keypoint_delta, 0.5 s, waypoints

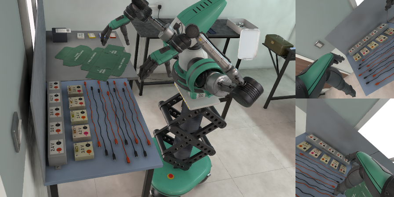R -87 562 1218, 0 100 0, -97 0 -24, 96, tips 15 -12 123, 21 106 124, 4 106 125, -13 107 122, -28 104 102. L 98 546 927, 0 100 0, 97 0 24, 96, tips 15 12 123, 21 -106 124, 4 -106 125, -13 -107 122, -28 -104 102. Base. Camera 972, 7 58 81, 99 -12 0

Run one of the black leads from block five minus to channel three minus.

R500500500 L500500500 B561553518
